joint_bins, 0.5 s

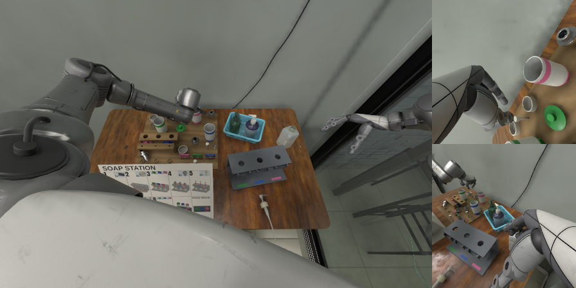R joints 42 53 -37 85 105 -72 -11, 619 -262 300, -47 33 -82, 68 73 -10, 104, tips 9 -10 133, 25 112 135, 6 113 135, -11 113 131. L joints 53 55 -96 88 22 -74 86, 646 447 162, -16 52 -84, -95 -31 -1, 8, tips 16 -34 134, 17 -67 135, 7 -48 80, -11 -44 72. Torso joints 913. Base. Head 22 58. Camera 121 26 846, 49 20 -85, 37 -93 0

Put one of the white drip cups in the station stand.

128 128 128 128 128 128 128 255 128 128 128 128 128 128 128 128 128 128 128 128 113 101 121 55 124 156 124 19 128 128 128 128 128 128 128 128 128 128 128 128 128 128 128 128 128 128
